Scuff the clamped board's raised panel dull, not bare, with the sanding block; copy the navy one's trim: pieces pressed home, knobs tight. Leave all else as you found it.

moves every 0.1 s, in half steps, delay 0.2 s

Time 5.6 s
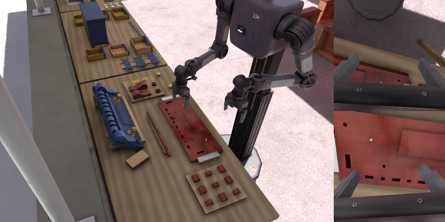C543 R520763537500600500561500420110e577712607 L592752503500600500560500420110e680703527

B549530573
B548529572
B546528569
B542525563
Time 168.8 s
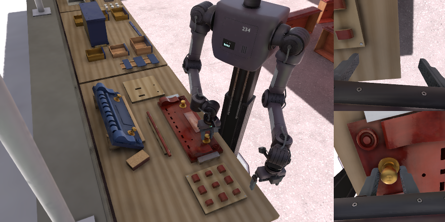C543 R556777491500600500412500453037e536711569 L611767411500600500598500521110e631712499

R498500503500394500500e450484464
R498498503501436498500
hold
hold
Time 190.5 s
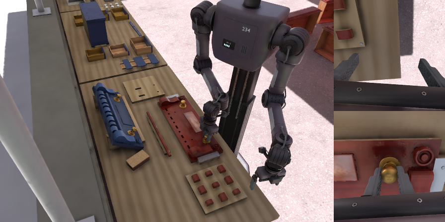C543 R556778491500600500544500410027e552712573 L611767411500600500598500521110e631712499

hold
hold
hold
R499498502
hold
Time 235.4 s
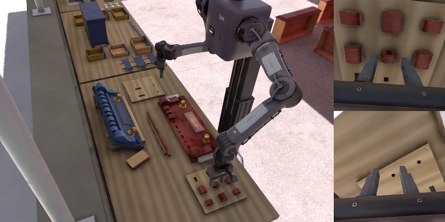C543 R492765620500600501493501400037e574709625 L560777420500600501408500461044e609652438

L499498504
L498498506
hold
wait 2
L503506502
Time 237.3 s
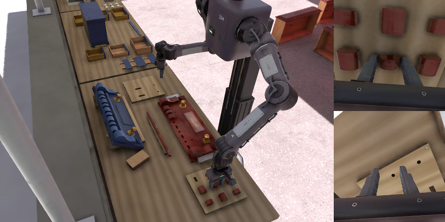C543 R492765620500600501493501400037e574709625 L560783421500600501407500462044e606656438

L502498501500500500463
hold
L501494503
L501480503
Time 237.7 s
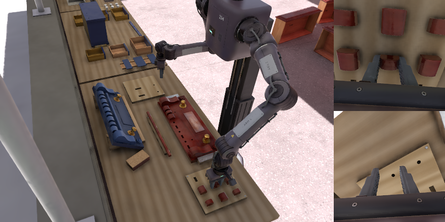C543 R492765620500600501493501400037e574709625 L561783421500600501408500462033e606656438

L501462503
L499440509
L495424518
L482428545
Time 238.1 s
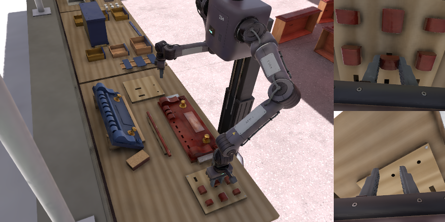C543 R492765620500600501493501400037e574709625 L560775422500600501408500462033e610652438

L469444575
L456472598498500499500
L448494610
L448506614
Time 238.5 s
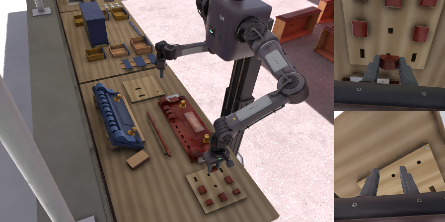C543 R493765620500600501493501400037e574709625 L554764436500600500408500462033e612648438

L451508614e444536501
L452506615e436534503
L450504615
L450506615
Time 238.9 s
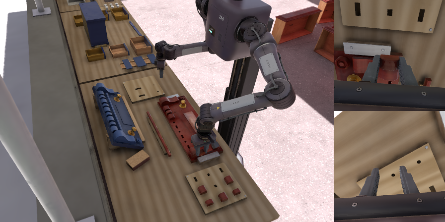C543 R492765620500600501493501400037e574708625 L542765461500600500408500462033e600656438

L450506615
L451506614
L451506614
L451506614
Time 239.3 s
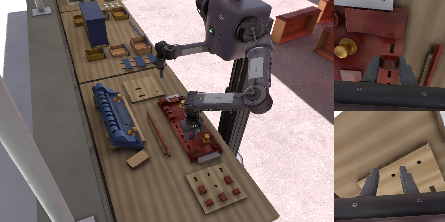C543 R492765620500600501493501400037e574708625 L530767487500600500408500462033e582667444

L451504614e410538560
L451504614e411532568
L452508608e420530577
L462524585
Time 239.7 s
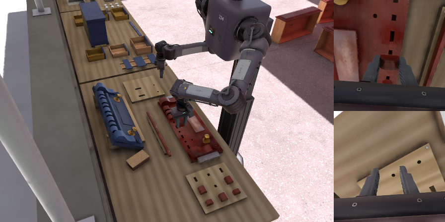C543 R492765620500600500493501400037e574709625 L519768512500600500408500462033e562676457

L477536557
L491538528
L500532507
L503518499
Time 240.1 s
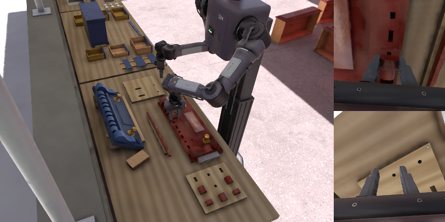C543 R492765620500600500493500400037e574708625 L512775526501600499408501462033e553682470

hold
hold
hold
hold
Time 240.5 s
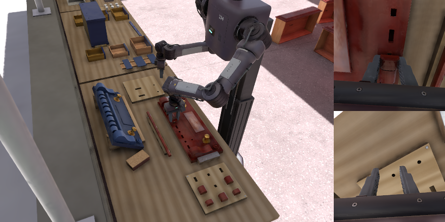C543 R492765620500600500493500400037e574708625 L512778526500600500408500462033e554683470

hold
L503498495
hold
hold
hold
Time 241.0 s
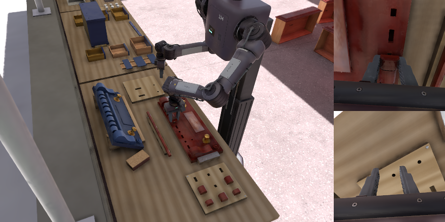C543 R492765620500600500493500400037e574708625 L512778525500600500408500462033e554683470

L503512502
L503522502
L503518499
L503512499
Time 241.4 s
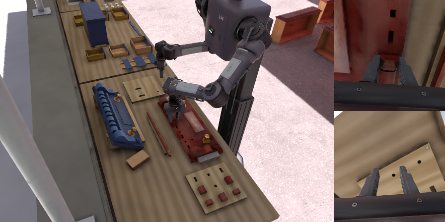C543 R492765620500600500493500400037e574708625 L512780526501600500408500462033e554683471

hold
hold
hold
L503506499
L503510499
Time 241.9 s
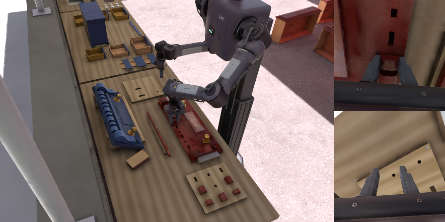C543 R492765620500600500493500400037e574708625 L512782526500600500408500462033e554684471

L503514499
L503516499
L503516499
L503514499
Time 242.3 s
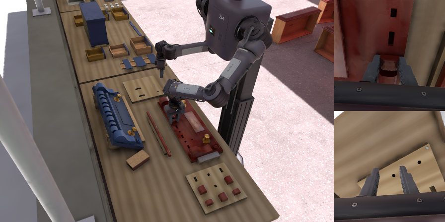C543 R493765620500600500493500400037e574708625 L512782526500600500407500462033e554684471

L503510499
L503504499
L503498499
L503494499
hold
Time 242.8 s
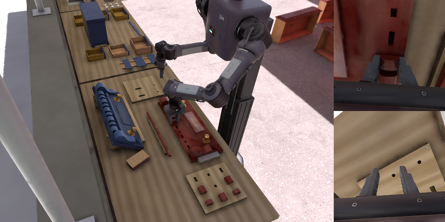C543 R492765620500600500494500400037e574709625 L512782526500600500407500462033e554684471

hold
L503494499500500500511
hold
hold
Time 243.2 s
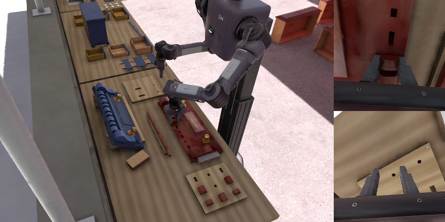C543 R492765620500600500493500400037e574708625 L512782526500600500407500462033e555684471

hold
hold
hold
L503490499
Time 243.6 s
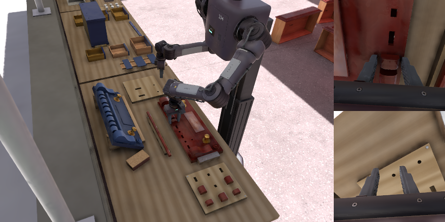C543 R492765620500600500493500400037e574708625 L512781526500600500407500462044e555684471

L503472499
L509454489
L522444471
L539454442
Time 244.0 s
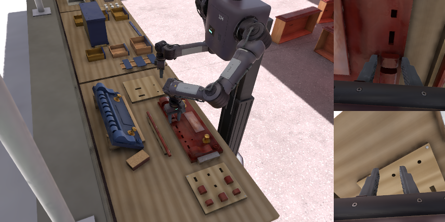C543 R492765620500600500493500400037e574708625 L513777525500600500407500462044e555682468

L559476412e562466426
L571492393
L576496390
L576498390
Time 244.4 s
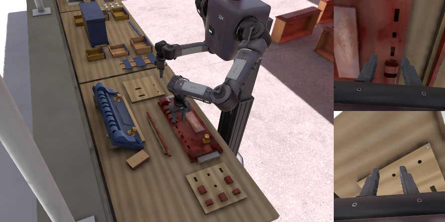C543 R492765620500600500493500400037e574708625 L522769510500600500408500462044e568675453

L573498390
L575498391
L573498390
L572498392
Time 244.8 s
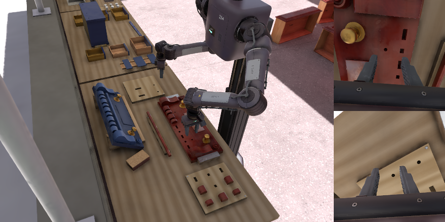C543 R492765620500600500493500400037e574708625 L539769485500600500407500462044e592664441

L572498392
L573498390
L575498391
L573498390
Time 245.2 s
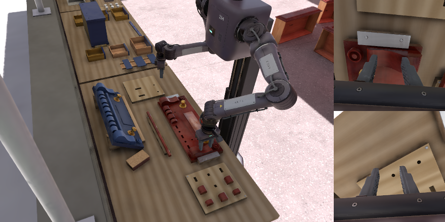C543 R492765620500600500493500400037e574708625 L555768460500600501408500462044e611651438

L572498392
L564506403
L550522428
L532532456
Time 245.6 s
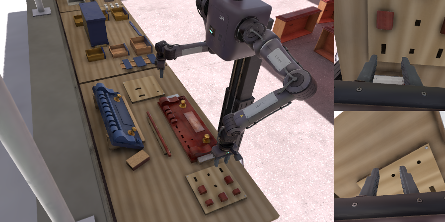C543 R492765620500600500493501400037e574708625 L571768436500600500408500462044e621643439

L514536483
L504526498
L502510504
hold
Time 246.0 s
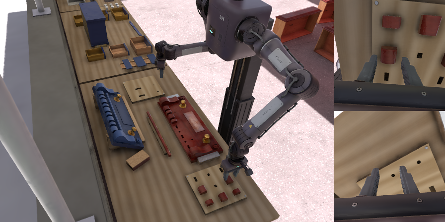C543 R492765620500600501493501400037e574708625 L577776427500600501407500462044e619646439

hold
hold
hold
L499498504
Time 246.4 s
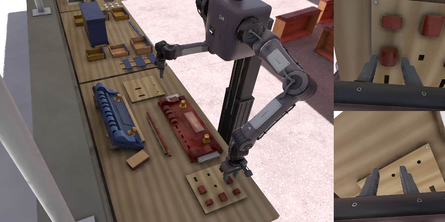C543 R492765620500600500493500400037e574708625 L577776427500600500408500462044e619646439

L498498506
hold
hold
hold
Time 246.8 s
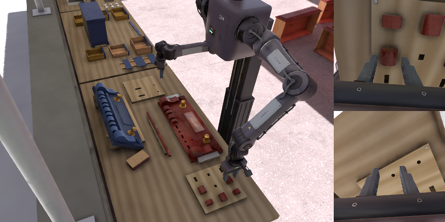C543 R492765620500600501493501400037e574708625 L577776428500600500408500462044e619646439

L502508504
L504516505
L502522504
L502522501
L501518503
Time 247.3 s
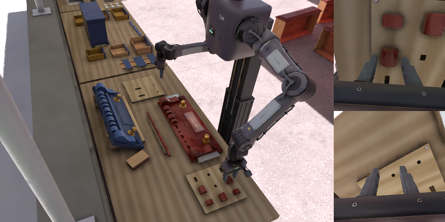C543 R492765620500600500493501400037e574708625 L577779428500600501408500462044e618648439

L502512501
hold
hold
hold
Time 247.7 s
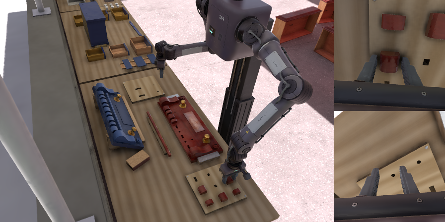C543 R492765620500600501493501400037e574708625 L577783428500600501408501462044e616650439

L501498503499500502460
L501498503499500502460
L501498503500500500460
hold
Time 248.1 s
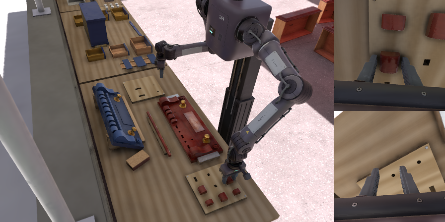C543 R492765620500600501493501400037e574708625 L577783428500600500408500462044e616650439

hold
L502498501498500499466
hold
hold
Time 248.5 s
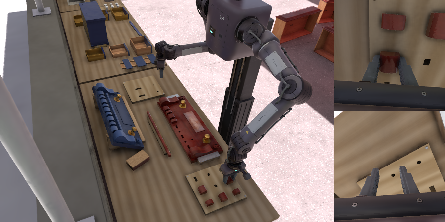C543 R492765620500600501493501400037e574708625 L577783428500600500408500462033e616650439

L501488503
L501472503
L497452508
L491432518
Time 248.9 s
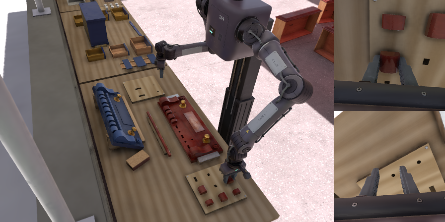C543 R492765620500600501493501400037e574708625 L577780428500600500407500462033e617648439

L476434544
L452454576
L436476597
L428490604e456532490
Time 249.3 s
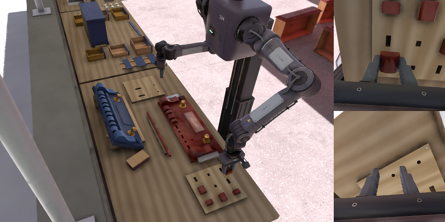C543 R493765620500600500493501400037e574708625 L571768437500600500408500462033e621643439

L426496607
L426496607
L430498609
L430498609
